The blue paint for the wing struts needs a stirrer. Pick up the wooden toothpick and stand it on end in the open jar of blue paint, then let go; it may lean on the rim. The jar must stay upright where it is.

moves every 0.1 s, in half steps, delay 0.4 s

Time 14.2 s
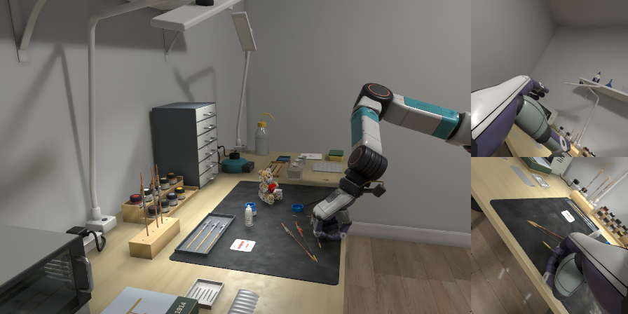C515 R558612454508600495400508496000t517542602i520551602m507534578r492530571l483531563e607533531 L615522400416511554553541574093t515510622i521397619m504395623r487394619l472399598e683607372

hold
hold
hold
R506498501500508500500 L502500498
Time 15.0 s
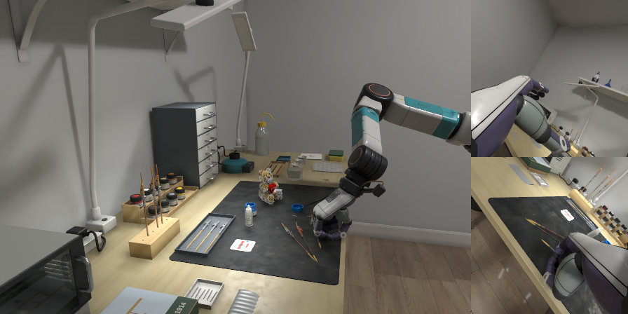C515 R558612456508600495400508497000t517542602i520551602m507534578r492530571l483531563e608533531 L615522401417511554554541574093t515510622i521397619m504395623r487394619l472399598e683607372

hold
hold
Rt501502499
Rt501499500i500501499m500500502r500500501l501500502
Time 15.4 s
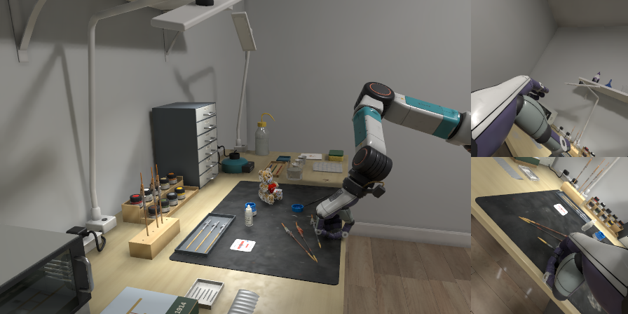C515 R559612457507599493401508513000t517542602i520551602m507534578r492530571l483531563e608532530 L615522400417511554553541574093t515510622i521397619m504395623r487394619l472399598e683607372

R500500500t500494502i499507502m500501503r500501503l500500502
Rt499491502i498512503m500503505r500500505l500500502
Rt499490503i498512503m500503505r500500505l500500502
Rt500491503i498511503m500501503r499501504l500502506
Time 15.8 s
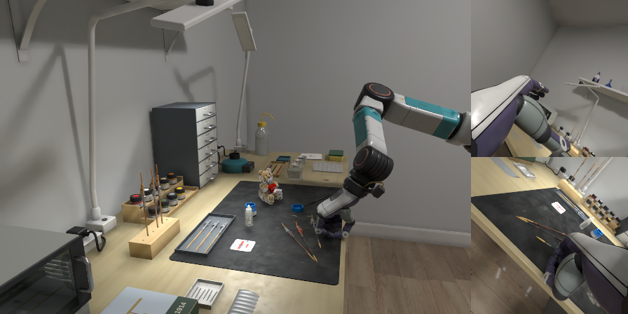C515 R560612457507599493401508513000t517542602i520551602m507534578r492530571l483531563e607532530 L615522400417511554553541574093t515510622i521397619m504395623r487394619l472399598e683607372

Rt500496500i498510503m499500502
R500502502i498509503m499500502
Rt501500499
Ri498507504m500500502
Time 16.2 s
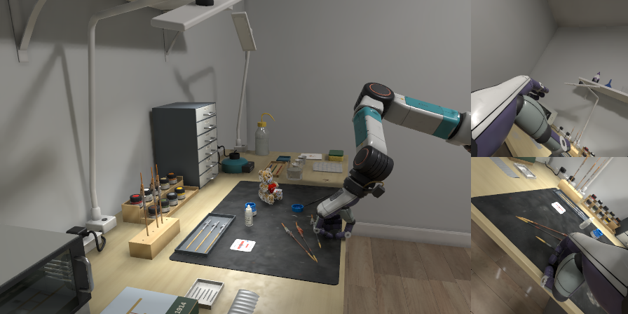C515 R560612457507599493401508513000t517535604i519558602m507536583r492530575l483531565e607532530 L615522400417511554553541574093t515510622i521397619m504395623r487394619l472399598e683607372

Rt500501500l500500501
hold
Ri499507504
R500500504500498500500 L500500500
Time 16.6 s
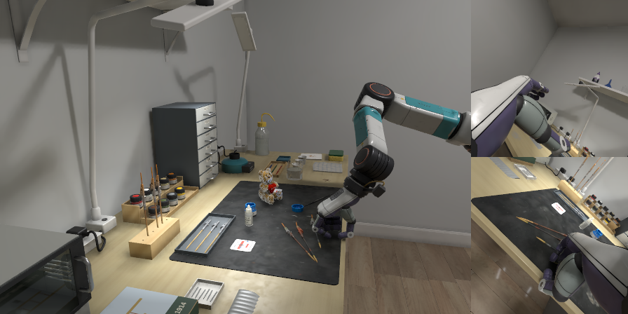C515 R560612457507599493401508513003t517531604i518563603m506537586r491531578l482533570e608532530 L615522400417511554553541574093t515510622i521397619m504395623r487394619l472399598e683607372

R499496506500496500500
R501488512500492498500i498506504
R502482522502486498500
R504478539500482500500i499501501
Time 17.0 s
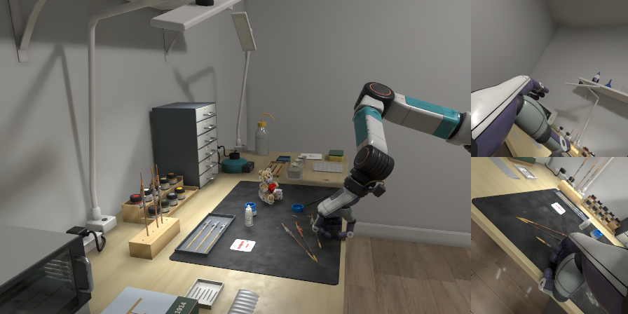C515 R560611457507599493401508513003t517532604i518563604m506536587r491531578l482532570e608532530 L615522400417511554553541574093t515510622i521397619m504395623r487394619l472399598e683607372

R509480549500480500500i500498500 L502498500
R508486543500484500500i500497499 L502498500
R506494527500490500500i500496498
R503498512500494500500i500496498
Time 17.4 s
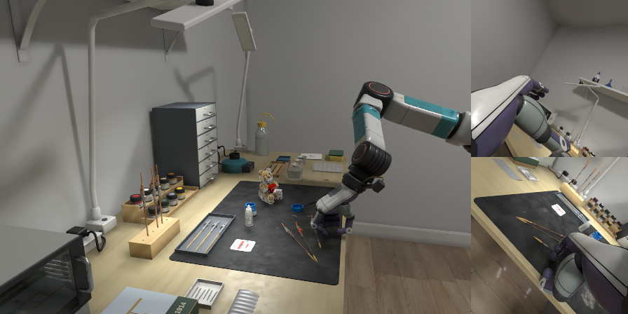C515 R560609461508600494400508505006t517532604i517570608m506536587r491531578l482532570e610531538 L615523400417511554553541574093t515510622i521397619m504395623r487394619l472399598e683607372

Ri500496498
Ri500497498
Ri500497498
Ri500498498
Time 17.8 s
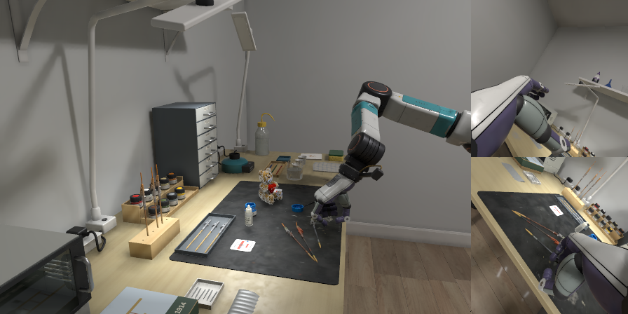C515 R561606468509600495400508495005t517532604i517567607m506536587r491531578l482532570e613532546 L615522400417511554553541574093t515510622i521397619m504395623r487394619l472399598e683607372

hold
R500500498 L500500500
R500500498 L500500498
hold
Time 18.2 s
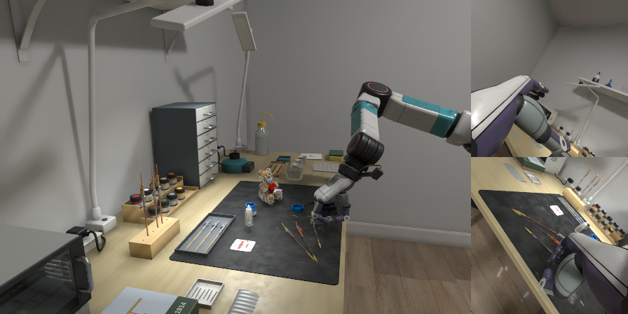C515 R561607469509599495401508494003t517532604i518564605m506536587r491531578l482532570e613532546 L615522400417511554553541574093t515510622i521397619m504395623r487394619l472399598e683607372

hold
Ri499501500
R502498502500502500500
R501498506500506500500i499501501
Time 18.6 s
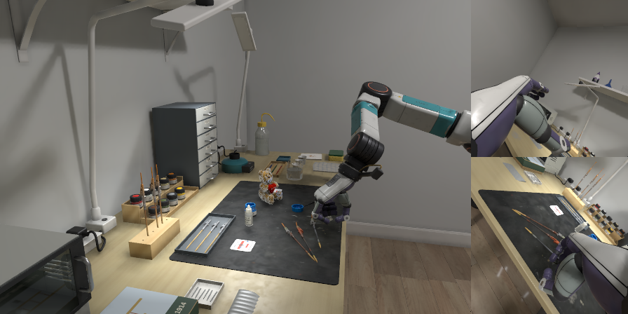C515 R561607469509599495401508494002t517532604i518562604m506536587r491531578l482532570e613532546 L615522400417511554553541574093t515510622i521397619m504395623r487394619l472399598e683607372

R503498512500512500500
R504500520500518500500
R508500525500524500500
R509500529500530500500
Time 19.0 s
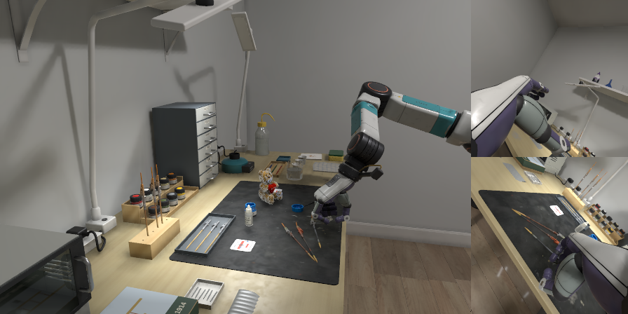C515 R561607469509599495401508494002t517532604i518563604m506536587r491531578l482532570e613532546 L615522400417511554553541574093t515510622i521397619m504395623r487394619l472399598e683607372

R509500531502534500500
R509500531502534498500
R507500531500532498500e501504506
R507502531500530500500e501508508
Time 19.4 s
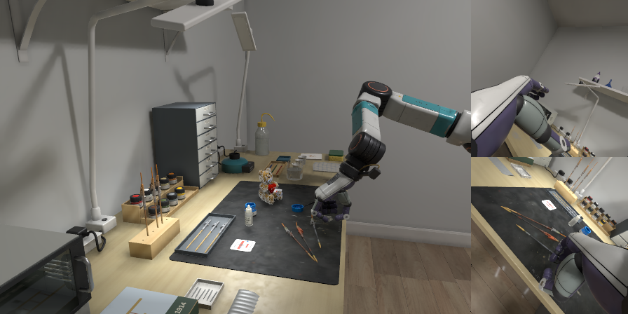C515 R562607473508599493401508507003t517532604i518564605m506536587r491531578l482532570e614532547 L615522400417511554553541574093t515510622i521397619m504395623r487394619l472399598e683607372

R508502527500528500500
R506500519500520500500
R505498511500512500500
R501500506502506500500i500499500
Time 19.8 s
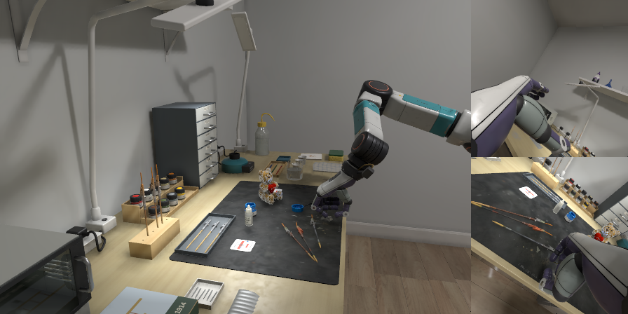C515 R564607479507599492406509532003t517532604i518564605m506536587r491531578l482532570e614531549 L615522400417511554553541574093t515510622i521397619m504395623r487394619l472399598e683607372

L498500500
hold
hold
hold
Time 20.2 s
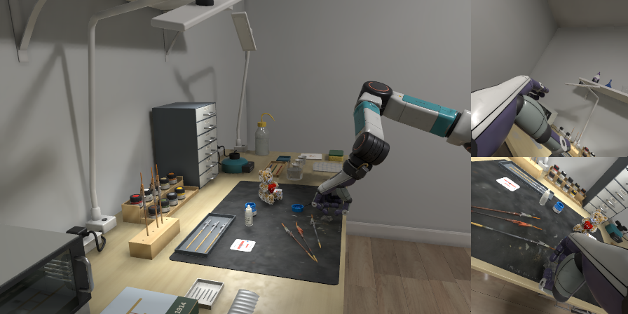C515 R565607484505599491412509547003t517532604i518564605m506536587r491531578l482532570e615532549 L615522400417511554553541574093t515510622i521397619m504395623r487394619l472399598e683607372

Rm500498500
Rm500501503
hold
Rm500502504
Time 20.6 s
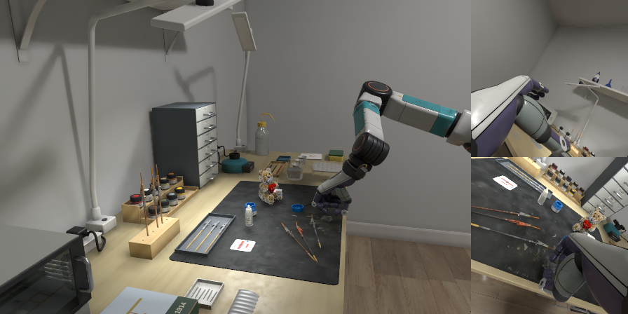C515 R565607484505600492413508548002t517532604i518563605m506536587r491531578l482532570e615532549 L615522400417511554553541574093t515510622i521397619m504395623r487394619l472399598e683607372

hold
Rm500500502
Rm499500502
Rm499500502
Rm500500502
Rm500501502
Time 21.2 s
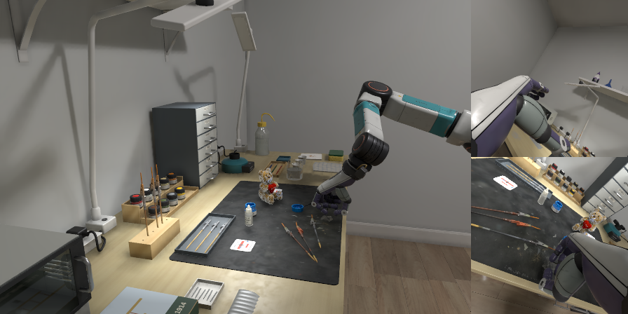C515 R565607484505600492412508548003t517532604i518563605m506537591r491531578l482532570e615532549 L615522400417511554553541574093t515510622i521397619m504395623r487394619l472399598e683607372

Rm500501502
Rm500501502
Rm500500502
Rm500500502
Rm500500502
R504500498m500501502
Rm500501502
Rm500501502
hold
Rm500501502
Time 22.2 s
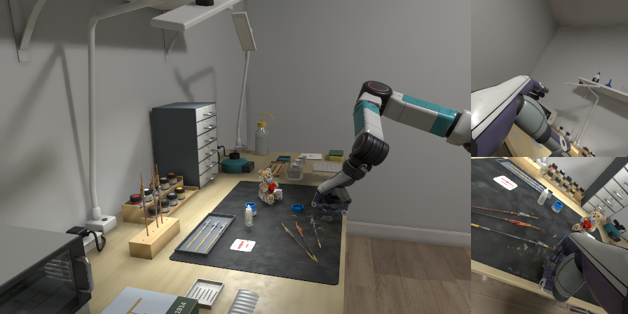C515 R565607484505600492412508548003t517532604i518563605m506538596r491531578l482532570e615532549 L615522400417511554553541574093t515510622i521397619m504395623r487394619l472399598e683607372

R504500502498500500500
R508504503494500499500m500501502
R510510503488500499500
R510516505484500496500m499500502 L502498502
R508522505486500497500
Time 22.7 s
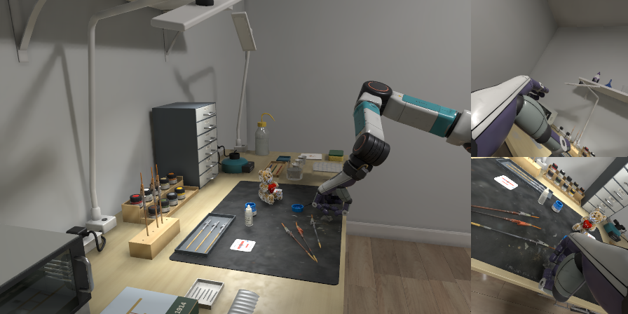C515 R565607484505600491412508547003t518532604i518563605m506538598r491531578l482532570e614532549 L615522400417511554553541574093t515510622i521397619m504395623r487394619l472399598e683607372

R506520501492500499500m500501502
R504514498m500501502
R504516498m500501502
R502516498
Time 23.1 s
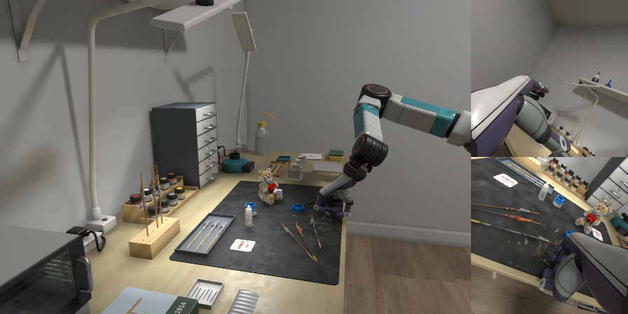C515 R567610485507598482413514547003t517532604i518563605m506539600r491531578l482532570e616534554 L615522400417511554553541574093t515510622i521397619m504395623r487394619l472399598e683607372

R500514500m500501502
R496514502m500501502
R492512503
R489512507m500501502
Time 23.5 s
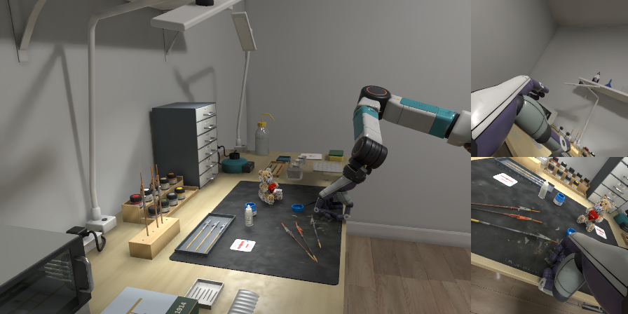C515 R567612485506598480413514547003t517532604i519561602m505539602r491531578l482532570e617536555 L615522400417511554553541574093t515510622i521397619m504395623r487394619l472399598e683607372

R487512509i499505503
R487510511m499502503
R487510511t500499501m499503504
Rm499504504
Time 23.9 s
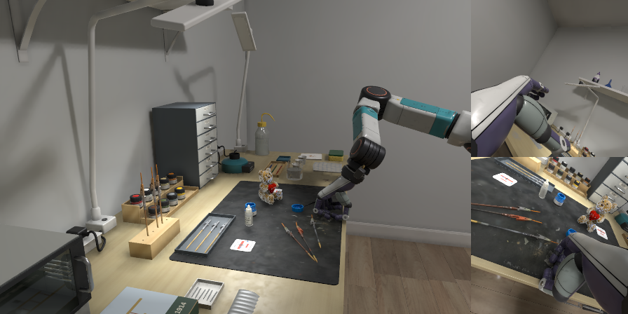C515 R566612485506598480413515546001t517532604i519558601m506539602r491531578l482532570e616536555 L615522400417511554553541574093t515510622i521397619m504395623r487394619l472399598e683607372

hold
R497512506
hold
hold
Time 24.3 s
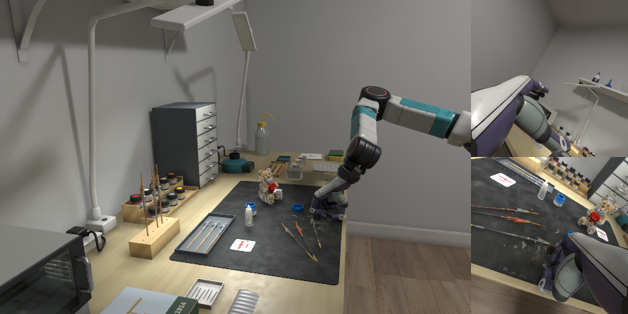C515 R564612486506598480413515546002t518532604i519558601m505538602r491531578l482532570e616536556 L615522400417511554553541574093t515510622i521397619m504395623r487394619l472399598e683607372

R497504506i499503501m500501502
R500498504i501500500m499500500r500500499l500500499
R502492502t500499500i501500500r500500501l501500500 L500498500
R504484502i501500500m498500499r500500501l500500501 L500498500
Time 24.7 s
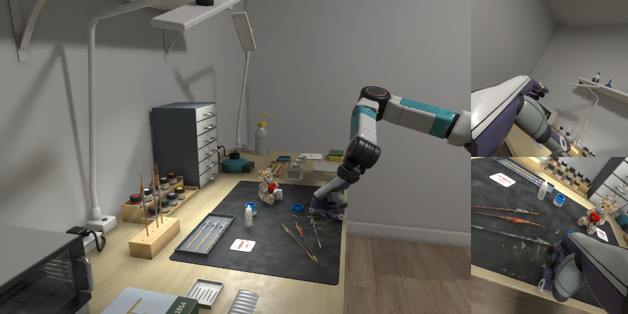C515 R564612486506598480413515546002t518531604i520558601m504538602r491531578l482532570e616536556 L615522400417511554553541574093t515510622i521397619m504395623r487394619l472399598e683607372

R506480501t500500499i501504502m499498494r500500499l500500501
R508480499t500501500i501505503m499498491r500500499
R508480499m500498489l500500501
R508480499t500501500m500499491
